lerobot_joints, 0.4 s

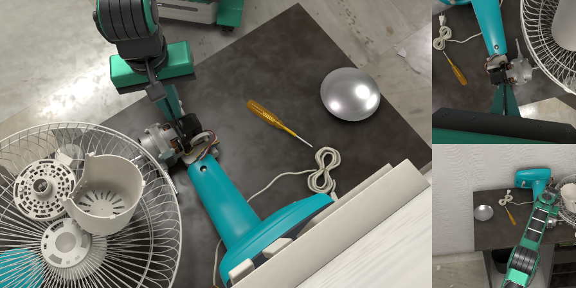R joints -14 58 11 45 8 70 -6, 1053 224 74, 7 15 -99, 31 -94 -13, 5. Camera 1404 372 901, -34 -6 -94, -17 98 0
{"j1.pos": -14.1, "j2.pos": 57.9, "j3.pos": 11.1, "j4.pos": 44.7, "j5.pos": 7.8, "j6.pos": 70.1, "j7.pos": -6.1, "grip.pos": 4}

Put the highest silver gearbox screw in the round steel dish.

{"j1.pos": -13.6, "j2.pos": 58.0, "j3.pos": 11.2, "j4.pos": 44.8, "j5.pos": 6.3, "j6.pos": 70.3, "j7.pos": -7.6, "grip.pos": 0}
